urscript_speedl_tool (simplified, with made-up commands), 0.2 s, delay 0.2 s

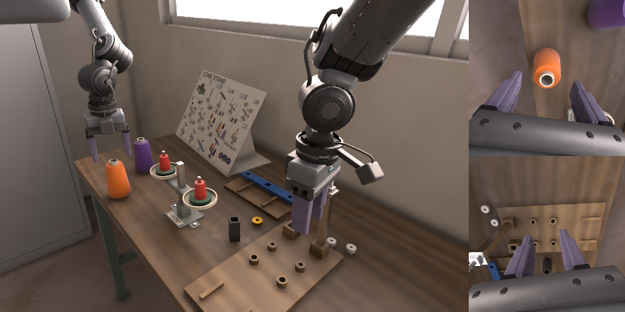R 129 339 421, 0 100 0, -65 0 -76, 40. L -342 390 761, 0 100 0, 91 0 42, 76. Base. Camera 528, 0 46 89, 100 -1 0

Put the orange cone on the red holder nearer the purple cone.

right: speedl(in_tool([0.000, 0.000, 0.000, 0.00, 0.00, 0.00]), a=5)
right: rq_move(146)
left: speedl(in_tool([0.001, 0.000, 0.110, 0.00, 0.00, 0.00]), a=5)
left: rq_move(50)
set_base([0.000, 0.000, 0.00])
